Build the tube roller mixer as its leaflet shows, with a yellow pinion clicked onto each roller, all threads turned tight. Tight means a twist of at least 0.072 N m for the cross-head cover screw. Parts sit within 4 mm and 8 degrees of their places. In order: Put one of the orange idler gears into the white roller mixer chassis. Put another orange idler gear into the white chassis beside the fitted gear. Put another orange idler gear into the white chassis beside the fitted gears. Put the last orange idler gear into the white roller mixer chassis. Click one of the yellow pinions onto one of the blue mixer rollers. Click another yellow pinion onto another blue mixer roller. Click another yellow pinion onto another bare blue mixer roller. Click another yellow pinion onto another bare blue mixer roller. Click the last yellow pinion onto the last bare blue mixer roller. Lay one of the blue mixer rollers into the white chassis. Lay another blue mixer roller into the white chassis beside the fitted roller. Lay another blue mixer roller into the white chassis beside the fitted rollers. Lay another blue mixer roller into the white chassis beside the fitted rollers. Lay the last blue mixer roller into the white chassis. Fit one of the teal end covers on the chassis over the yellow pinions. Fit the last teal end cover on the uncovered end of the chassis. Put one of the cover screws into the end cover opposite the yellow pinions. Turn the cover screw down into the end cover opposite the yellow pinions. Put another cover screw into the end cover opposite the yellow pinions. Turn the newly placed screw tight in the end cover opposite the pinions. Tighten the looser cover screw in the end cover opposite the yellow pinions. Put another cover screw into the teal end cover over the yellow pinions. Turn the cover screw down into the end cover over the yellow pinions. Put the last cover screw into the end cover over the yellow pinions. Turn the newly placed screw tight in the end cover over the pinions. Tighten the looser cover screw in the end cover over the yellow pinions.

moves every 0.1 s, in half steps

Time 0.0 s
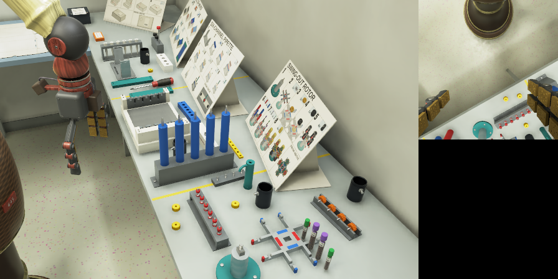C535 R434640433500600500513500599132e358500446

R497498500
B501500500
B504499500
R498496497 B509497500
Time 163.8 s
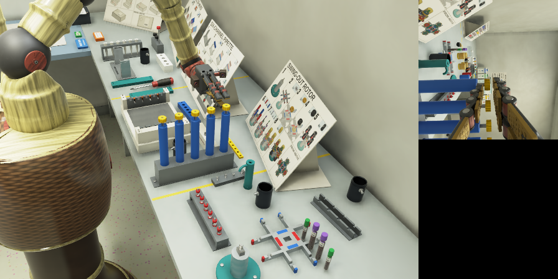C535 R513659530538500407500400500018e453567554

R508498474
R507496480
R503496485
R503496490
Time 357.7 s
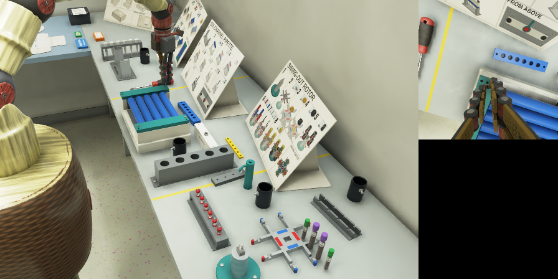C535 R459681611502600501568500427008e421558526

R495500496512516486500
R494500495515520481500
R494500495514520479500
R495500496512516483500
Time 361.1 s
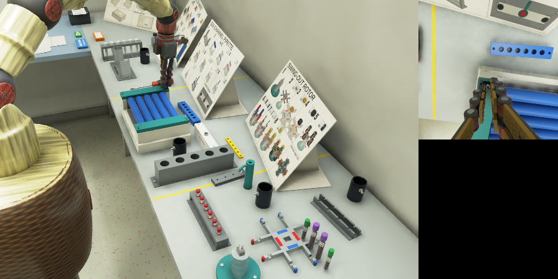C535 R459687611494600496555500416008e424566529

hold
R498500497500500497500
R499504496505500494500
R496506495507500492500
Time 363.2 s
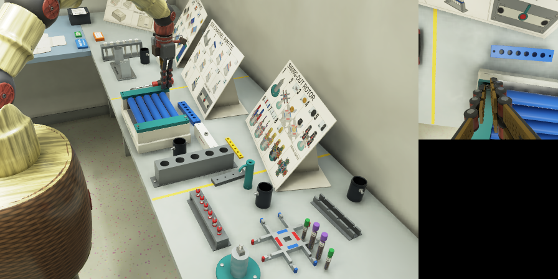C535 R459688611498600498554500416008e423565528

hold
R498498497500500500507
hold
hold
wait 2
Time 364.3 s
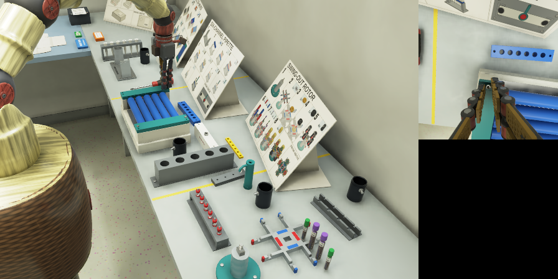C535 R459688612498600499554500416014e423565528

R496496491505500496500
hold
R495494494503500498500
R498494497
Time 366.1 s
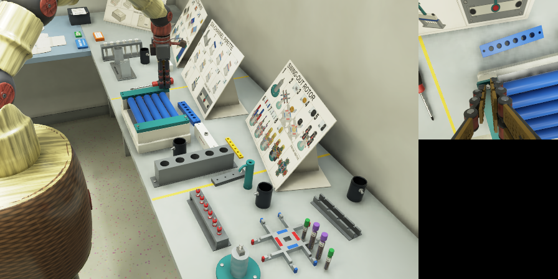C535 R458688611501600500508500400008e422563528

R499496506503622500500
R501496504503622500500
R502496503502622499500
R504496502501620502500
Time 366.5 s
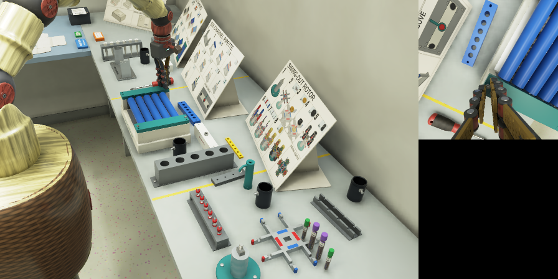C535 R458688613501600500431501427008e422564528

R504496502503620500500
R506496501503622500500
R506496501503622500500
R506496498503622500500
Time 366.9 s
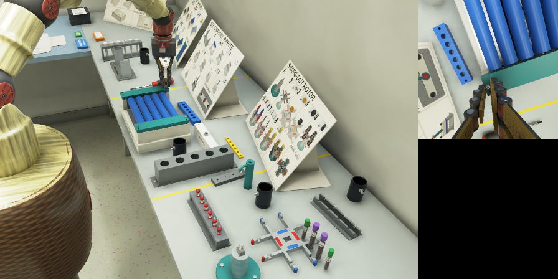C535 R460688613501600500400501492008e422565529

R505496496503620500500
R505496496503620500500
R505496494503620500500
R504496492503622500500
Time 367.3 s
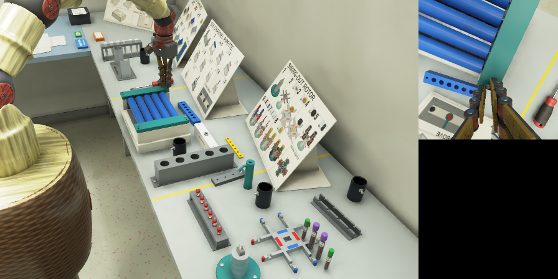C535 R461688613501600501434500575008e423565528

R502496493501622502500
R501496492501622502500
R498496491502622499500
R498494491502622499500
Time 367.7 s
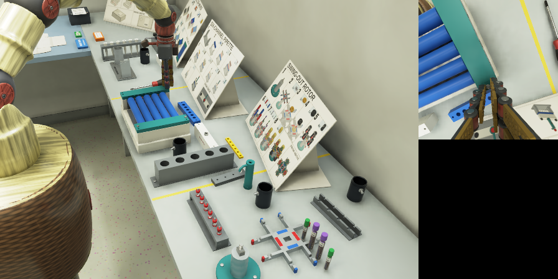C535 R461688611501600501512499599008e423564528

R497494492502620499500
R496496491501620502500
R494496492503622500500
R492496493503622500505
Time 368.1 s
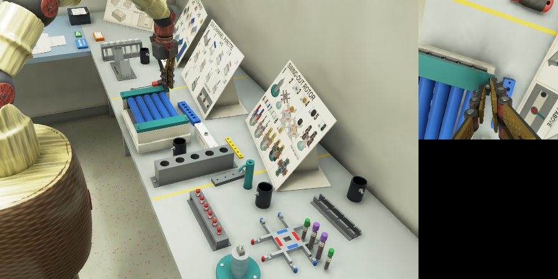C535 R461688610501600501581499558008e423563527

R492496496502622499500
R492496496501614502500
R495496496503576500500
R498496497502524499500
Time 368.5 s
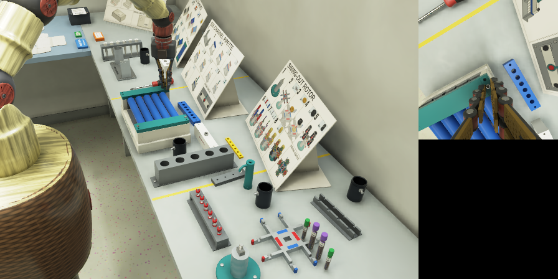C535 R460688610501600501599500489012e423562527

R500496497500456500500
R503496498500406500500
R506496498500378500500
R507496500499372498500
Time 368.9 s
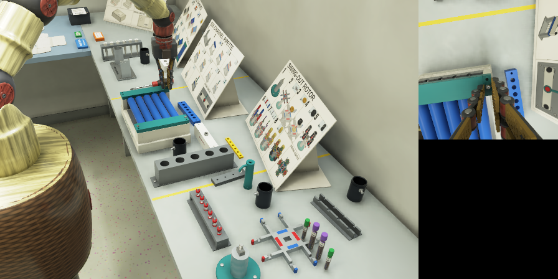C535 R460688610500600501592499538013e423562527

R506496501499372498500
R502496503499372498500
R500496503500372500500
R500496503500372500500
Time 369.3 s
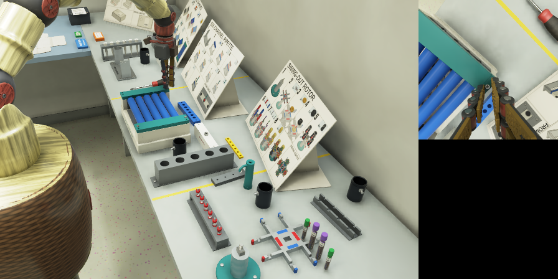C535 R461688611501600501529499596013e423564527

R500496503500372500500
R498496504499372498500
R495496504499372498500
R494496502499372498500
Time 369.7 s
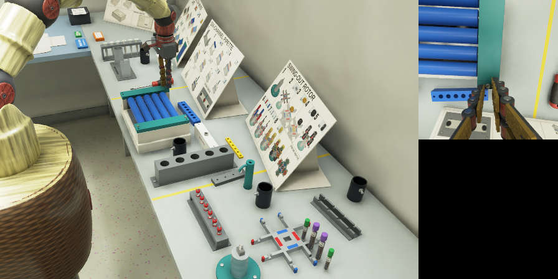C535 R461688613501600500445500583013e423565528

R493496500500372500500
R493496500500372500500
R492496499500372500500
R490496497499372498500
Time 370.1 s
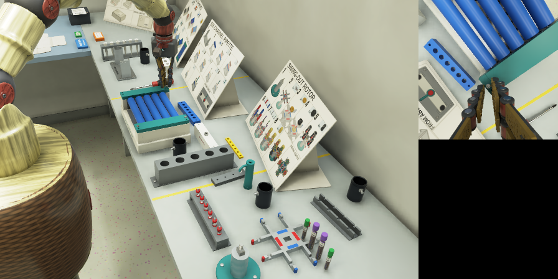C535 R460688613501600501401500511013e423565528

R491496494499372498500
R492496493499372498500
R494496492500372500500
R494496492500372500500
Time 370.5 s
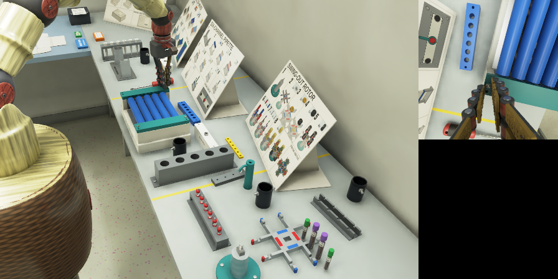C535 R458688613501600501429501430013e422564528

R496496491500372500500
R497496490499372498500
R499496488499372498500
R500496490499370498494
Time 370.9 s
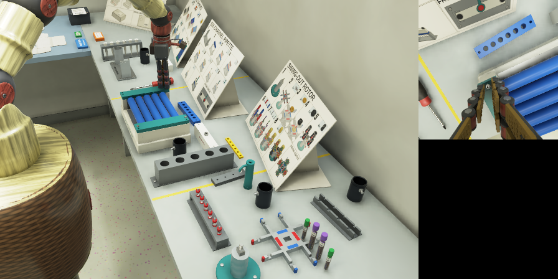C535 R458688611501600501508500400013e422563528

R503496490500372500500
R503496490500380500500
R502496493500420500500
hold
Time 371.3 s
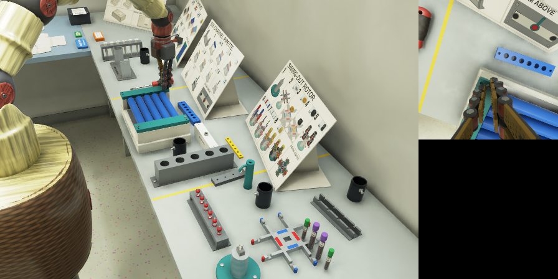C535 R459688610501600501576500435009e422562527

R498496497
hold
R498496497500500500497
hold
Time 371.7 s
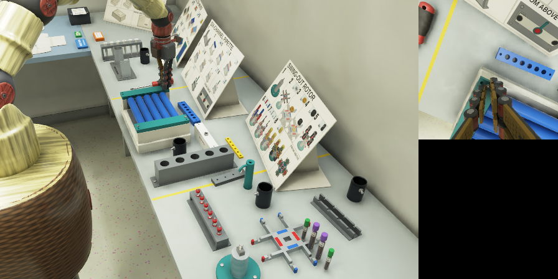C535 R459688610501600501577500436008e422562527

hold
hold
hold
hold
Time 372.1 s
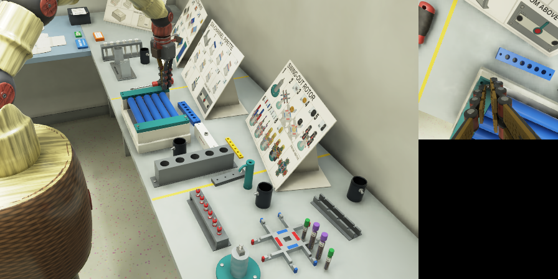C535 R459688610501600501577500436007e422562527

R496496495
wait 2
R496496498500548500500
R493496500500598500500
R494496502501626502500
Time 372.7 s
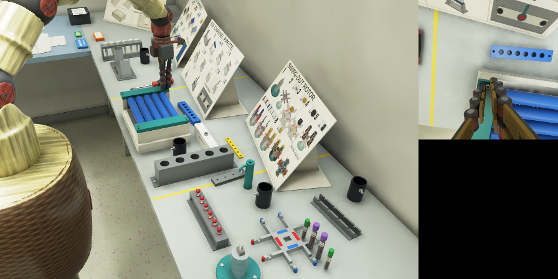C535 R458688611501600500545500411007e422562527

R495496504503628500500
R495496504503630500500
R498496504501630502500
R500496503503630500500
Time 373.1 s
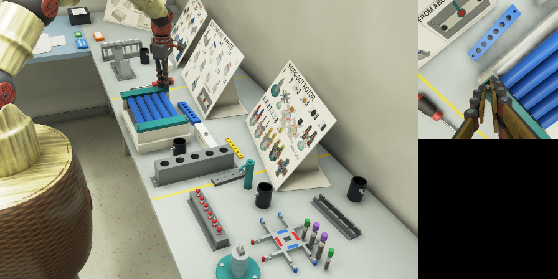C535 R458688612500600500460501408008e422563528

R501496504502628499500
R502494503502628499500
R504494502501628502500
R504494499503630500500
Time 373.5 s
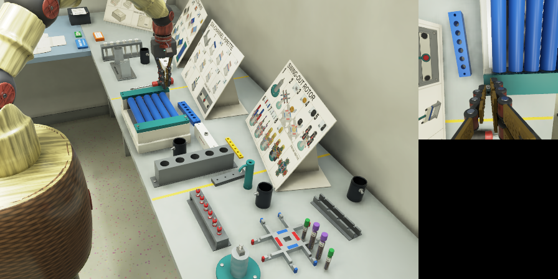C535 R459688613500600500407501462008e422564528

R504494499502630499500
R505494496502628499500
R505494496503628500500
R505494494503628500500
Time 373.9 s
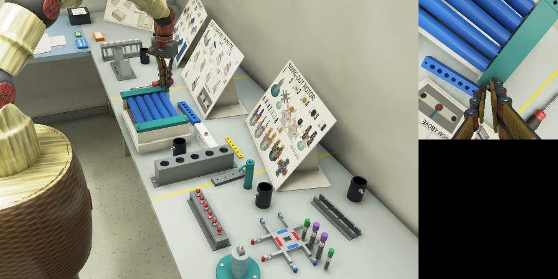C535 R460688613501600500412500547008e423565528

R504494492502628499500
R503494490502628499500
R501494492502630499500
R500494490502630499500
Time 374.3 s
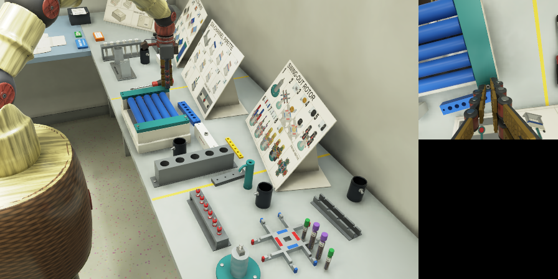C535 R461688612500600501492500600008e423564528

R497494490502628499500
R497496490502628499500
R496496491503628500500
R494496492503628500500
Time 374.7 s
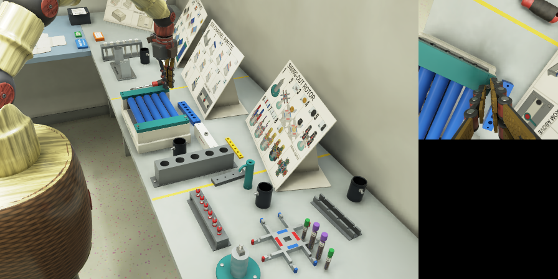C535 R461688611501600501563499577008e423563527

R494496492501628502505
R492496493500630500500
R491496494502622499500
R494496495502580499500
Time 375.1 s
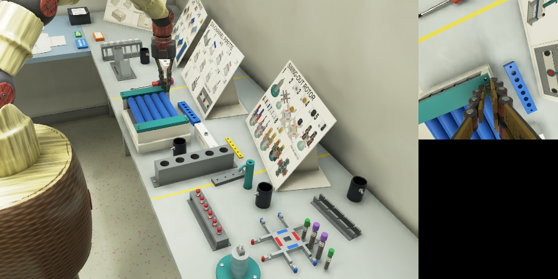C535 R459688610501600501600499493012e422562527

R496496495500526500500
R502498499500458500500
R504498499500406500500
R506498498500378500500
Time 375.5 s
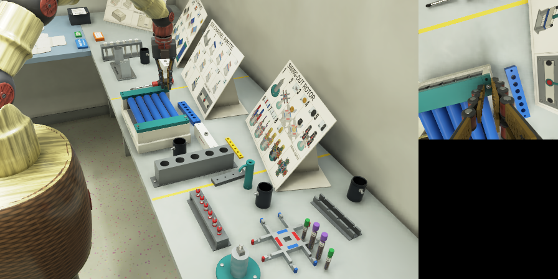C535 R460688610501600501596499528013e423562527

R506498498499372498500
R506498501499370498500
R504498502499370498500
R502498503500372500500
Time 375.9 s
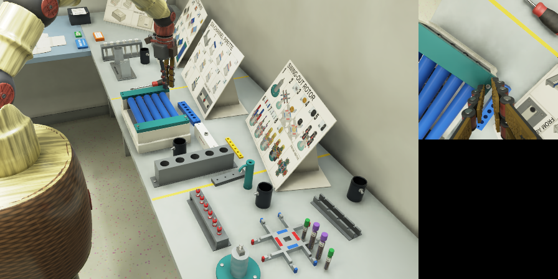C535 R461688611501600501539499592013e423563527

R500498503500372500500
R500498503499372498500
R498496504499372498500
R496496505499372498500
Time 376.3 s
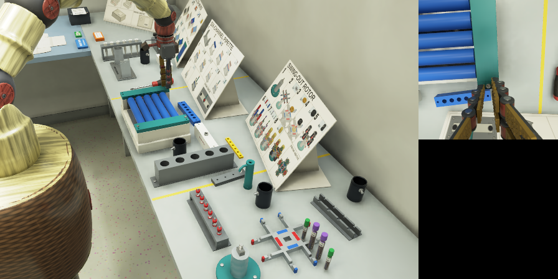C535 R461688612501600500454500589013e423564528

R492498503500372500500
R491498502500372500500
R492498499499372498500
R490498497499372498500
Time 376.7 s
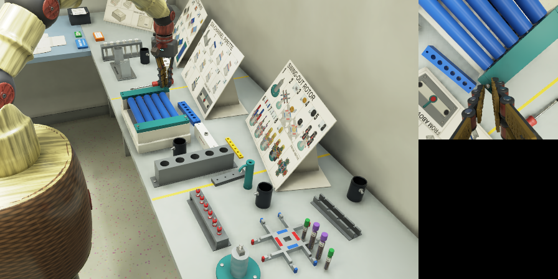C535 R460688613500600501405500532013e423565528

R492498496499372498500
R492498493500370500500
R492498493500370500500
R494498492499372498500
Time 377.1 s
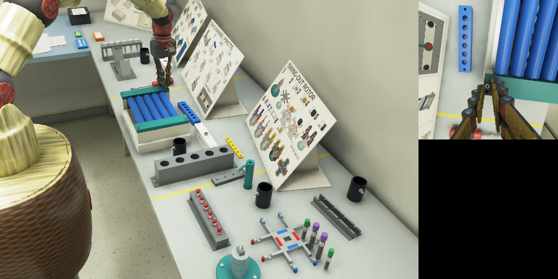C535 R458688613500600500422500438013e422564528

R494498492500372497500
R496498491500372497500
R496498488500372500500
R499498488499372498500
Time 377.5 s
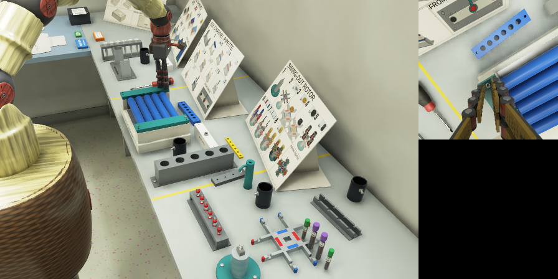C535 R458688612500600501497501400013e422563528

R501498489499372498494
R503498490499372498500
R504498492499380498500
R502498493500420500500
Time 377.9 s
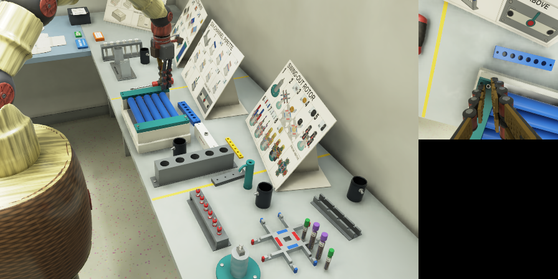C535 R459688610501600500573500431009e422562527

R501496494500466500500
hold
R498496497
hold
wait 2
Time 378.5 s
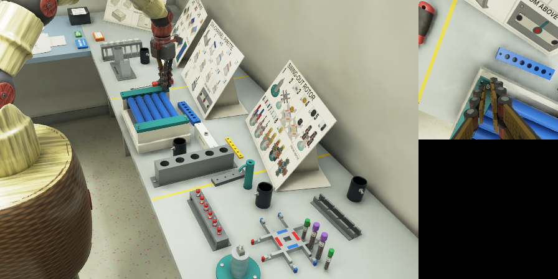C535 R459688610501600501577500436008e422562527

R496496498500548500500
R494496502500598500500
R495496504503626500500
R495496504503628500500
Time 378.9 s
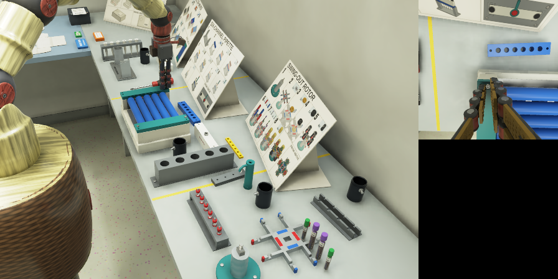C535 R458688611501600500534500406008e422562528

R498496504503628500500
R499496506501628502500
R501496504501628502500
R502496503503628500500
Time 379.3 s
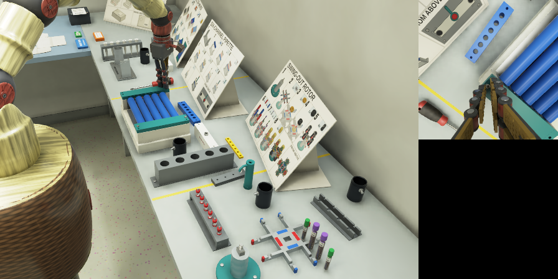C535 R458688612501600500450501414008e422564528

R504496502503628500500
R504496502503628500500
R504496499501628502500
R506496498501628502500
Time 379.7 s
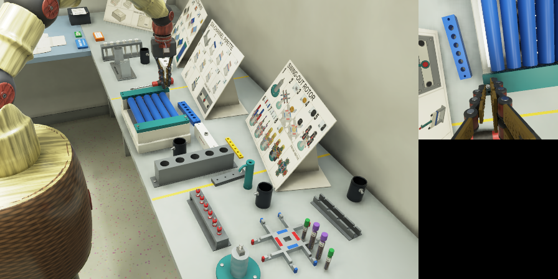C535 R459688613501600501401501484008e422564529

R505496496503628500500
R506496495502628499500
R505496494500628500500
R504496492501628502500
